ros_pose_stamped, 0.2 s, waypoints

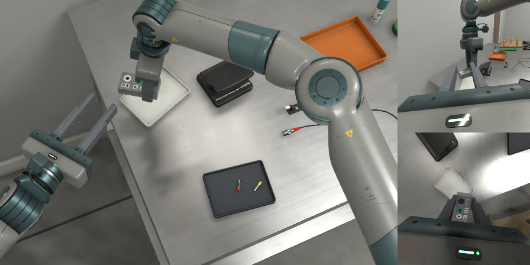R 769 3 976, 4 8 -100, -87 49 0, 45. L 703 123 1071, 65 -75 -11, -76 -65 0, 40. Camera 193 143 1972, 39 -19 -90, -34 -94 5
right_pose: {position: {x: 0.7692, y: 0.0027, z: 0.9762}, orientation: {x: -0.502, y: 0.864, z: 0.023, w: 0.038}}
right_gripper: {position: 0.0449}
left_pose: {position: {x: 0.7030, y: 0.1230, z: 1.0709}, orientation: {x: 0.677, y: -0.311, z: 0.608, w: 0.276}}
left_gripper: {position: 0.0398}

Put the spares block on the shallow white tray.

right_pose: {position: {x: 0.7782, y: -0.0168, z: 0.9562}, orientation: {x: -0.349, y: 0.936, z: 0.021, w: 0.042}}
right_gripper: {position: 0.0348}
left_pose: {position: {x: 0.7032, y: 0.1229, z: 1.0719}, orientation: {x: 0.675, y: -0.308, z: 0.611, w: 0.275}}
